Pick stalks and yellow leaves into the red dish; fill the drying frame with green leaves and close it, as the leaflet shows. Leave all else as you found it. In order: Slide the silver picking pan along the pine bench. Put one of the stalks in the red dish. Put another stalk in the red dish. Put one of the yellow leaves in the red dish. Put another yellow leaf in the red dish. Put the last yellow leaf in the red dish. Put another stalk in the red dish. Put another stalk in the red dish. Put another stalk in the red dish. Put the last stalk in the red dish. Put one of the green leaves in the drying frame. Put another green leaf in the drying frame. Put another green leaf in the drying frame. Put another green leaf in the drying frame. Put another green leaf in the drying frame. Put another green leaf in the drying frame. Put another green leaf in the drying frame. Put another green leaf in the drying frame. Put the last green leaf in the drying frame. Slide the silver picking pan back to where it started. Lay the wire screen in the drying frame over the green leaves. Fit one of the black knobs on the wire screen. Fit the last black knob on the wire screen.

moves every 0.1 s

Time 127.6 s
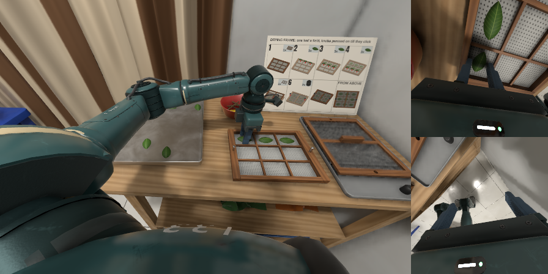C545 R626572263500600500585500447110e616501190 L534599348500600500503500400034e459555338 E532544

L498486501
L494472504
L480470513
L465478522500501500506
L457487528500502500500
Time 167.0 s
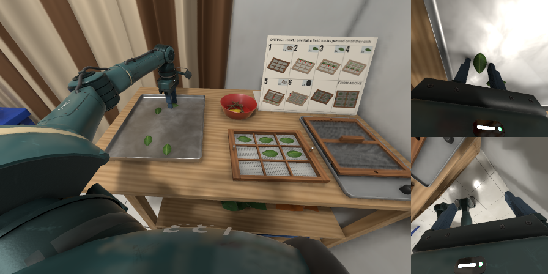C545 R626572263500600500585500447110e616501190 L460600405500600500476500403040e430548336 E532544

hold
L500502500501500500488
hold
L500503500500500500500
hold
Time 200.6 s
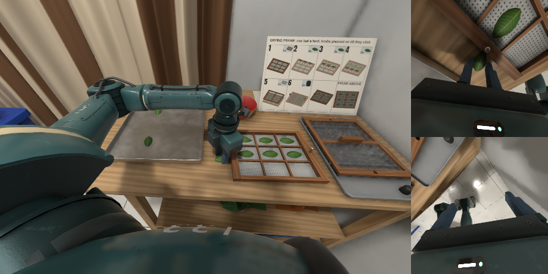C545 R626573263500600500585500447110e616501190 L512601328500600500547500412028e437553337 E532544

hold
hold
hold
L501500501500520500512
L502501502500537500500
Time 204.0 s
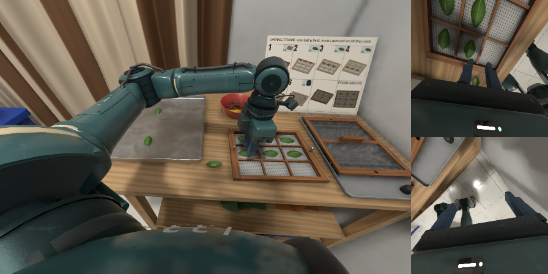C545 R626572263500600500585500447110e616501190 L531587324500600500506500400028e458546339 E532544

L486500498
L475500496500499500500
L464501494500498500500
L459503494499498500500
L460506494499498500500
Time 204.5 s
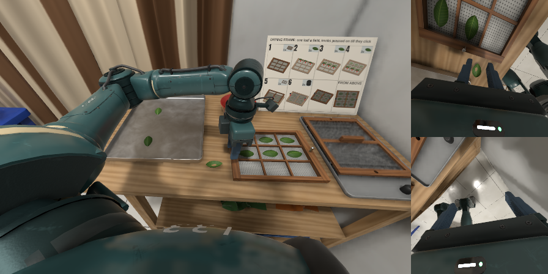C545 R626572263500600500585500447110e616501190 L518587322500600501508501400033e444547339 E532544

L466509494500498500500
L478514496
L488514498499499501500
hold
hold
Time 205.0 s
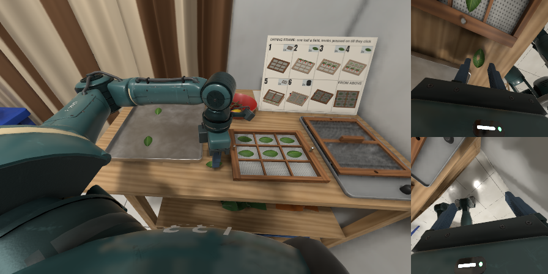C545 R626572263500600500585500447110e616501190 L505593320500600500511500401040e433549337 E532544

L500500500
hold
L500504501
L500513502
L500518502
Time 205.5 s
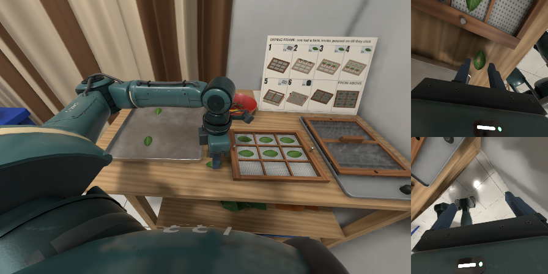C545 R626572263500600500585500447110e616501190 L505597321500600500511500401040e432551336 E532544

L500518501
L500513500
L500506500
hold
L500500500501500500487
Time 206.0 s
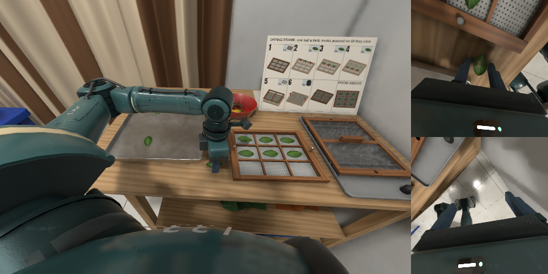C545 R626572263500600500585500447110e616501190 L505601321500600500511500401039e432553336 E532544

hold
L500500500500500500500
hold
hold
hold
L501487500
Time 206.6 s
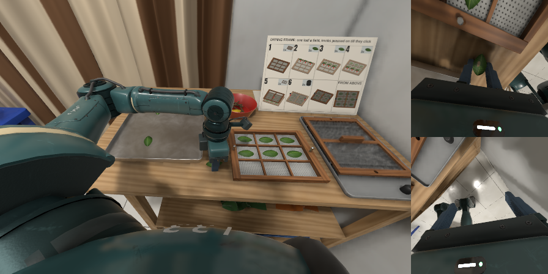C545 R626572263500600500585500447110e616501190 L505601321500600500511500401028e432553336 E532544

L505475500
L518470498500501500500
L532472497500502500500e537486509
L543481497500503500500
L549491496500503500500
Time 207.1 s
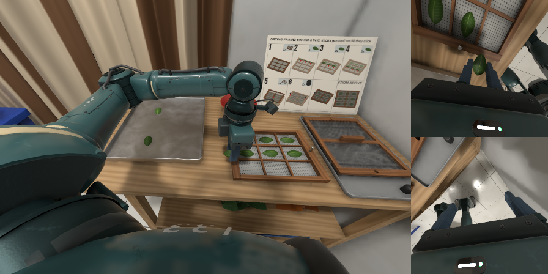C545 R626572263501600500585500447110e616500190 L520587320500600500508500400028e446547339 E532544

L550497496500503500500
L550499496500503500500
L550500496500504499500
L550501496501504499500
L551501497501503499500
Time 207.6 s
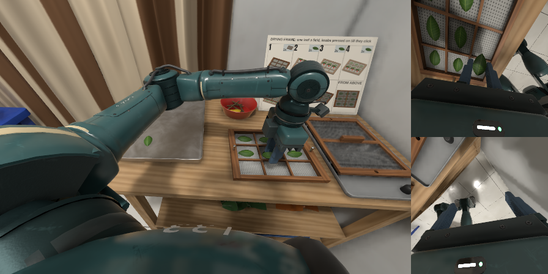C545 R626572263501600500585500447110e616500190 L547587317499600500501500400028e474546337 E532544

L551501497501503499500
L550502497501503499500e543493481
L547505496e540494479
L536510498500501499500e530500482
L524514499500501499500e519504487
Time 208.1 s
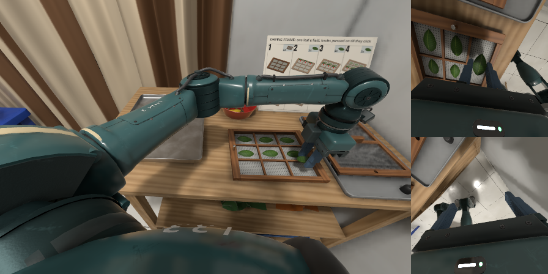C545 R626572263500600500585500447110e615500190 L569589315499600500498500400028e496544327 E532544

L512511500
hold
hold
hold
L499507500
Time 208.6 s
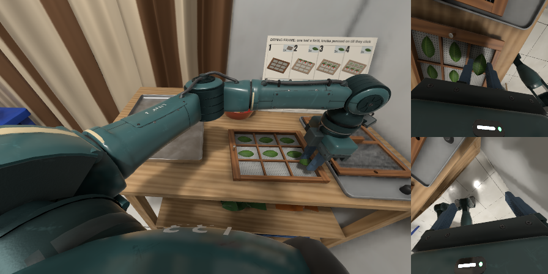C545 R626572263500600500585500447110e616501190 L572592315500600500497500400028e498545325 E532544

L499514499
L499516500
L500513500
L500509500
L500506500500500500506
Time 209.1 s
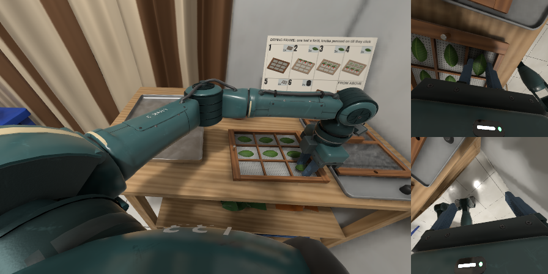C545 R626572263500600500585500447110e616501190 L572599315500600500497500400028e497549325 E532544

hold
hold
hold
hold
hold
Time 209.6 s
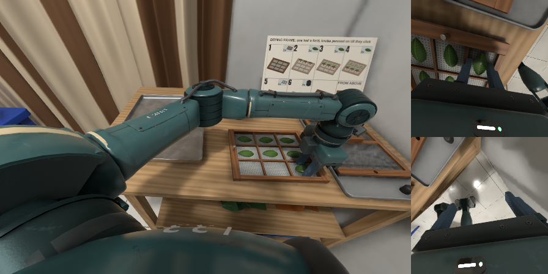C545 R626572263500600500585500447110e616501190 L572599315500600500498500400034e497549325 E532544

L498486500500501500500
L493474501500502500500
L479472505500505500500
L463478510500507500506
L453487512500509500500e458496523
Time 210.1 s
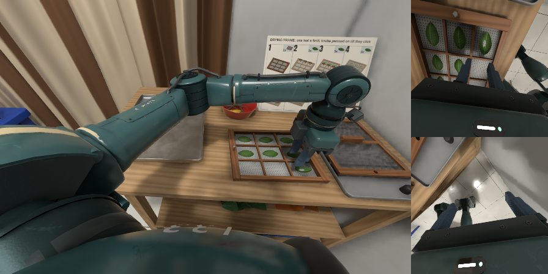C545 R626572263500600500585500447110e616501190 L561588318501600501489501401040e490545330 E532544

L449495512499511501500e453499521
L448499513499512501500e450500518
L448500513499513501500e450502514
L448500512499513501500
L448500512499514501500
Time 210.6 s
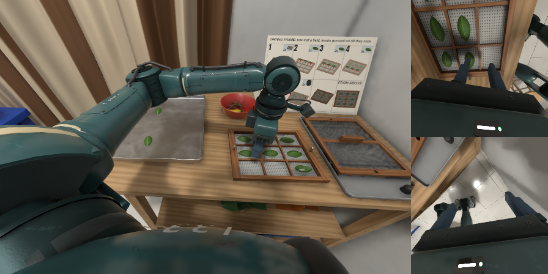C545 R626572263500600500585500447110e616501190 L533587325500600500467500406040e463545339 E532544

L448501513500515500500
L448501513500515500500
L448500513499515501500
L449500513499515501500
L449501513500515500500
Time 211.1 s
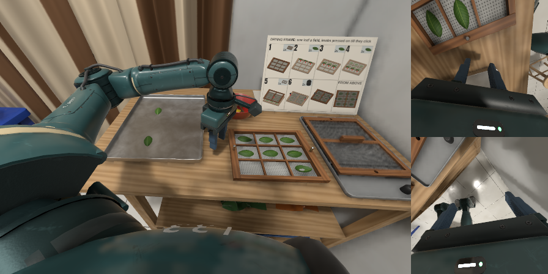C545 R626572263500600500585500447110e616501190 L505587332501600500442500419040e434546337 E532544

L449500513500515500500
L449500512500515501500
L450500512500514501500
L449500513499514500500
L448500514499514500500
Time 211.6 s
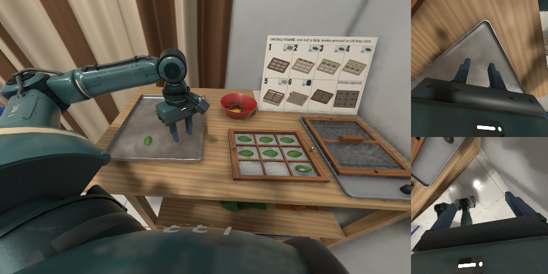C545 R626572263500600500585500447110e616501190 L477587339501600500422500437040e407544325 E532544

L449500513500513500500
L450501512500511500500
L451502513500510500500
L452505513500509501500
L464510509501506500500
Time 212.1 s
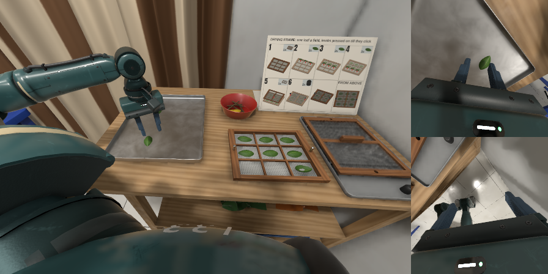C545 R626572263500600500585500447110e616501190 L451588346500600500412500453040e389539307 E532544

L476514506501504500500
L488510503
L496504501
hold
hold
L500512500
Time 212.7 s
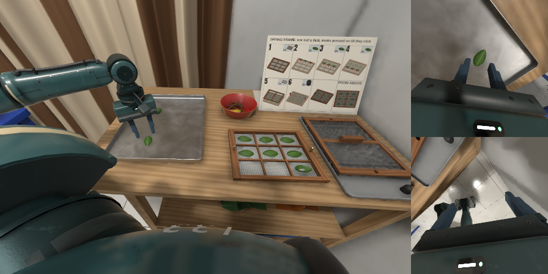C545 R626572263500600500585500447110e616501190 L446592347500600500410500456040e386537302 E532544

L500522501
L500520501
L500512500
L500507500
L500505500
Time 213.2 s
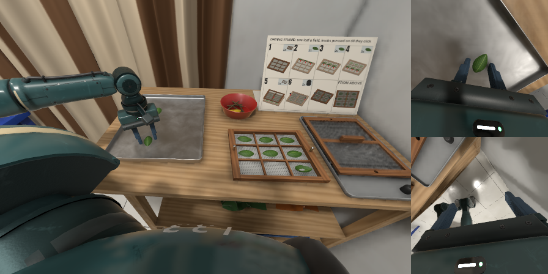C545 R626572263500600500585500447110e616501190 L446600347500600500410500456040e386538303 E532544

L500503500
hold
hold
L500502500500500500488
hold
hold
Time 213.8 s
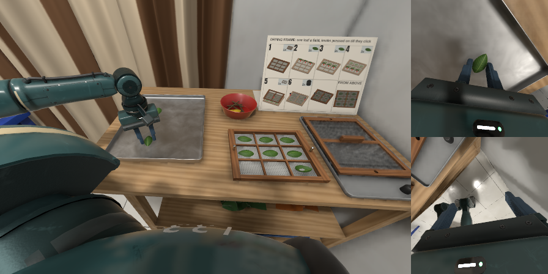C545 R626572263500600500585500447110e616501190 L447600347500600501410500456029e386538303 E532544

hold
L500501500499500500497
L500498500
L500497499
L500498499
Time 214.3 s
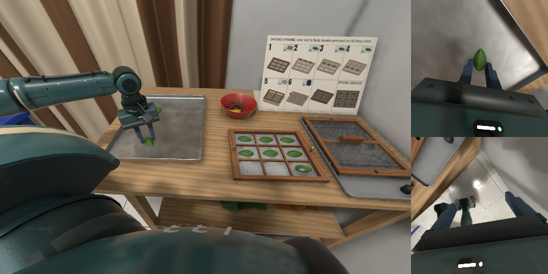C545 R626572263500600500585500447110e616501190 L446599347500600500410500456027e386538303 E532544

L500499500
hold
hold
hold
L503500496500511500513
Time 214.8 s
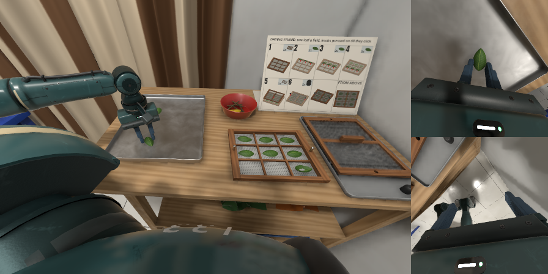C545 R626572263500600500585500447110e616501190 L446599347500600500410500456027e386538303 E532544

L505501493500520499500
L504503495500515499500
L502505498
L500504500
L500503500500500500488
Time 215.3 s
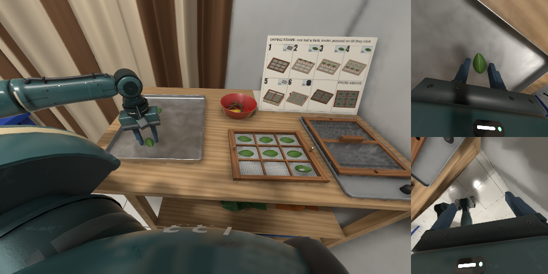C545 R626572263500600500585500447110e615501190 L448600345501600500403501474040e386538303 E532544

hold
hold
hold
L500502500
L500499500
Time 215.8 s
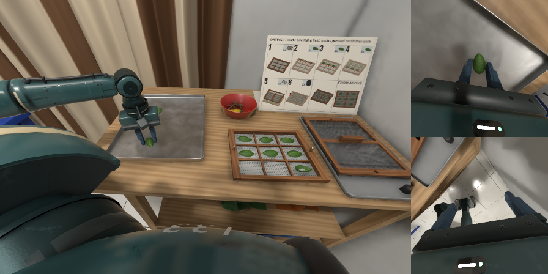C545 R626572263500600500585500447110e616501190 L448600346501600500403501474030e386538303 E532544

L500497500
L500497500
hold
hold
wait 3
L501500501500506500512
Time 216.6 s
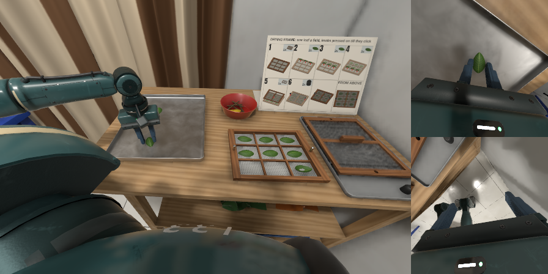C545 R626572263500600500585500447110e616501190 L448599345501600500403501474028e386538302 E532544

L502501502500511500500
L501503501500508500500
L500505500
L500504500
hold
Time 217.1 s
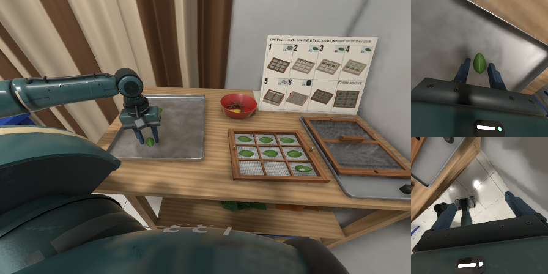C545 R626572263500600500585500447110e616501190 L448600346501600500401501484040e386538303 E532544

hold
hold
L500502500500500500488
hold
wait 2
L501500500
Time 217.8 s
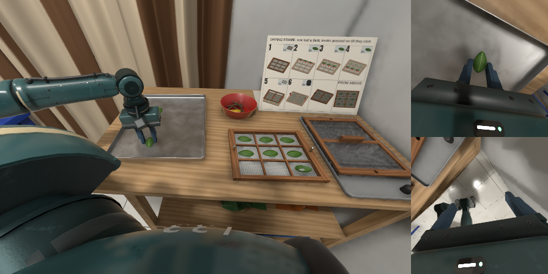C545 R626572263500600500585500447110e616501190 L448600346500600500401500484029e386538303 E532544

L501497500
L500496500
hold
L500499500
hold
hold
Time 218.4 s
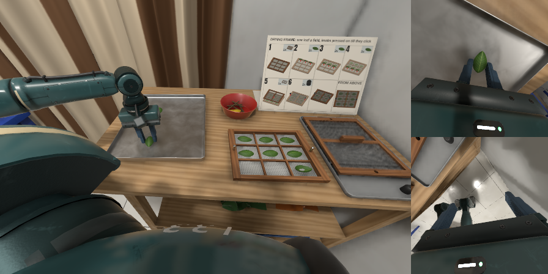C545 R626572263500600500585500447110e616501190 L448599346500600500401500484029e386538303 E532544

L502487499500499500495
L507474498500497500500
L522471494500492500500
L537477489500488500500
L546487486499485501500
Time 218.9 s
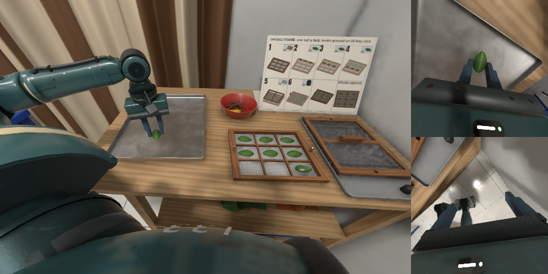C545 R626572263500600500585500447110e616501190 L460587342501600501404501471028e390540309 E532544

L549494485499483501500
L550498485500481500500
L550500485500480500500e539509533
L551500485500478500500
L551500485500477500500
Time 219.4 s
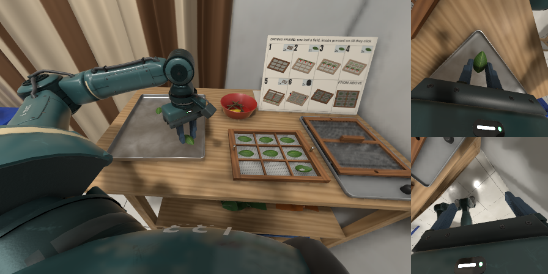C545 R626572263501600500585500447110e615500190 L487586334500600500422500438028e411546328 E532544

L551501485500477500500
L550500485500477500500
L550500485500477500500
L550500485500477500500e551493513
L551500485501477500500e552490509
